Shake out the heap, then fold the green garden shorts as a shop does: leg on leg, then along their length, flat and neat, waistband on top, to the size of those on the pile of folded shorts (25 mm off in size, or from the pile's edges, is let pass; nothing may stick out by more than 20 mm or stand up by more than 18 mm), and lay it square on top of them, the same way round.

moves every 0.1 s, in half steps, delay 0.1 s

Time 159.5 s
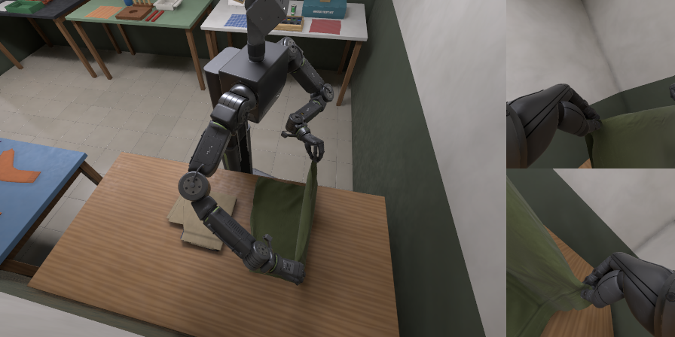C555 R531721288530595492592469476000t512529604i519540605m504540606r489539602l477540592e445660342 L556691390517560422446572543000t512470605i517459605m503460606r489462603l477460592e581692496

R497502503 L494508505
R495508504 L488516508501500502500e483518505
R493512504 L481524509503498503500e468530509
R490518506499498498500 L471528512504498505500e463532509
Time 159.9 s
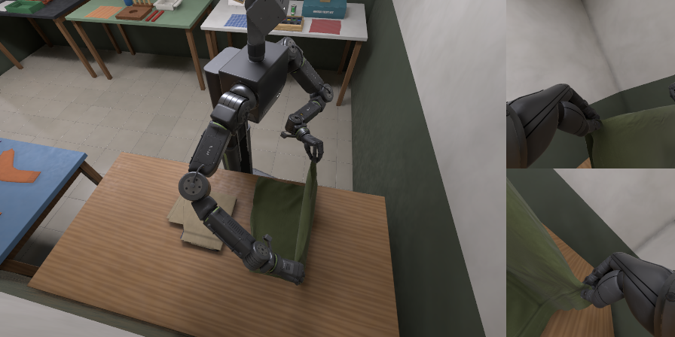C555 R530722288530595492592469476000t512529604i519540605m504540606r489539602l477540592e445661343 L555693390517560422445572544000t512470605i517459605m503460606r489462603l477460592e578694497

R487520506 L464530513505498503500e461530504
R487522509 L459530514507498505500e457532506
R487522506500500500500 L458530513507498505500e450536507
R487526506 L461532513507498505500e451534508
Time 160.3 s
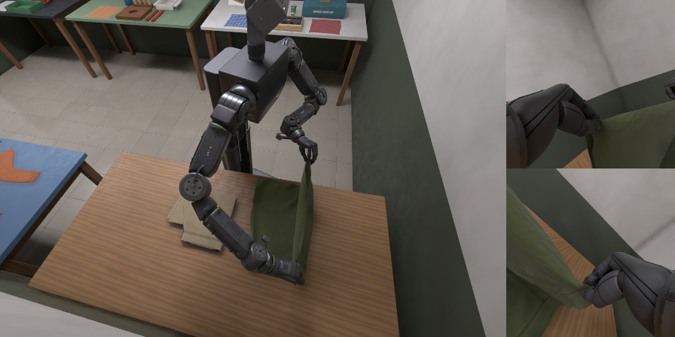C555 R528726288530595492592469477000t512529604i519540605m504540606r489539602l477540592e445665344 L550699392517563425443569545000t512470605i517459605m503460606r489462603l477460592e571700498

R487528506 L465536512507498505500e450532512
R490532506 L470540511505500506500e449530518
R490536506 L471542509505500506500
R491538505 L475542508505500506500
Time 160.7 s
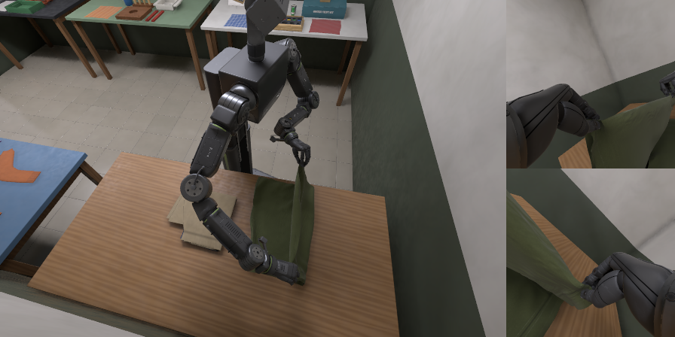C555 R526731289530595492592469477000t512529604i519540605m504540606r489539602l477540592e445669346 L544705393515567427441565547000t512470605i517459605m503460606r489462603l477460592e562705500

R492536507 L480538507
R494528505 L487530506504500505500
R495518504 L492522507
hold
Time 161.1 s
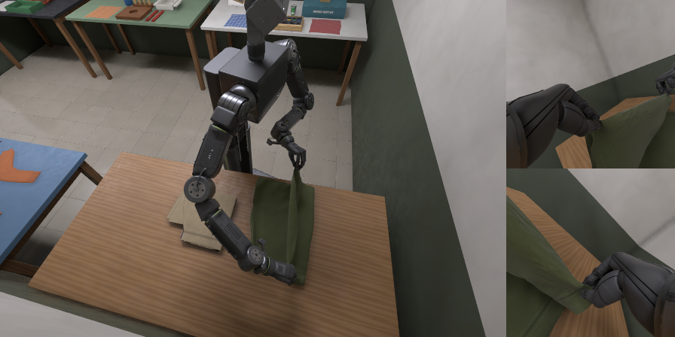C555 R525737289530595492592469477000t512529604i519540605m504540606r489539602l477540592e447673348 L540712394514569429439562549000t512470605i517459605m503460606r489462603l477460592e559707502

hold
R500498503 L498500504
hold
hold
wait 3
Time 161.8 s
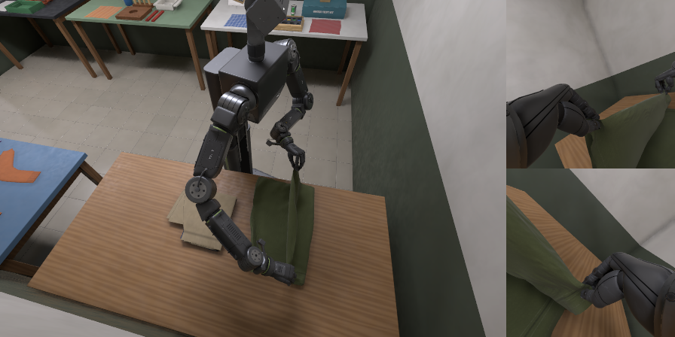C555 R525738289530595492592469477000t512529604i519540605m504540606r489539602l477540592e447674348 L540713394513569429438562549000t512470605i517459605m503460606r489462603l477460592e559707502

hold
B494499500
B481495500
B465491500
B455488500
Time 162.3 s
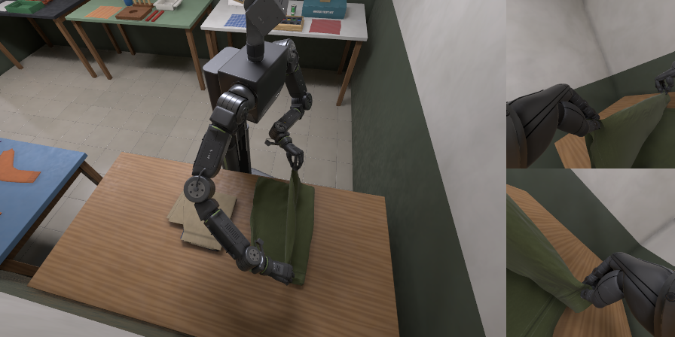C555 R520738291529595492592470477000t512529604i519540605m504540606r489539602l477540592e439673350 L535713396513570429438561549000t512470605i517459605m503460606r489462603l477460592e552707504

R487494506 B452488499
B457490499
B469493500
B486496501
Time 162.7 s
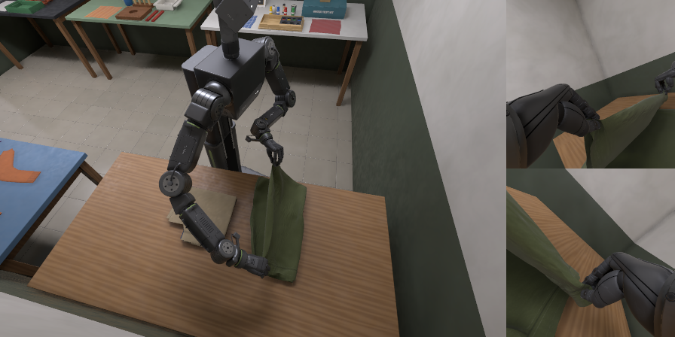C555 R500738296531595492592468476000t512529604i519540605m504540606r489538602l477539592e425674354 L515712401513569429439562549000t512470605i517459605m503460606r489462603l477460592e537707508

hold
hold
hold
hold
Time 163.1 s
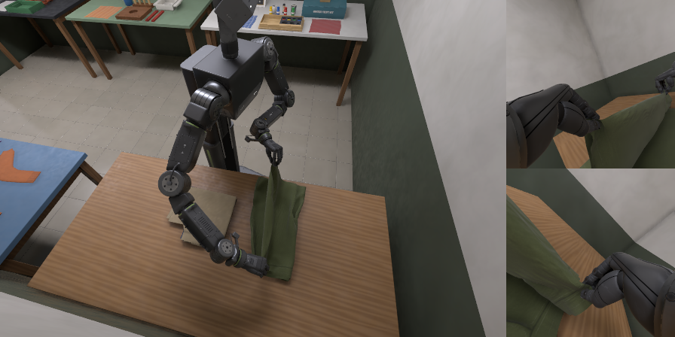C555 R501738296530595492592469477000t512529604i519540605m504540606r489538602l477540592e422674355 L516713401513570429438561549000t512470605i517459605m503460606r489462603l477460592e534707509

hold
hold
hold
hold
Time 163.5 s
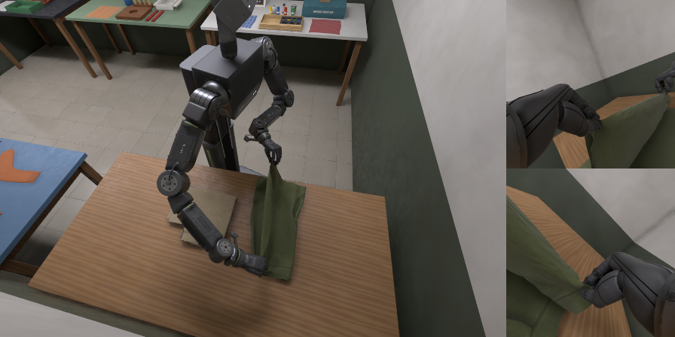C555 R500738296530595492592469477000t512529604i519540605m504540606r489538602l477540592e422674355 L515713401513569429438562549000t512470605i517459605m503460606r489462603l477460592e534707509

hold
hold
hold
hold
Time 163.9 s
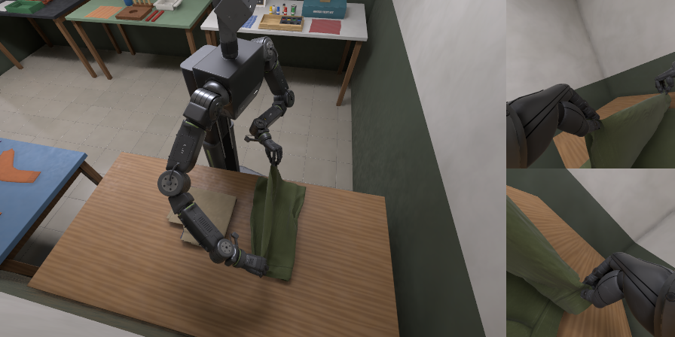C555 R500738296530595492592469477000t512529604i519540605m504540606r489538602l477539592e422674355 L515713401513569429438562549000t512470605i517459605m503460606r489462603l477460592e534707509

L497504503
R498500504 L495510504501498502500
R495504504 L488520505505498503500
R491506505 L484530506507496505500
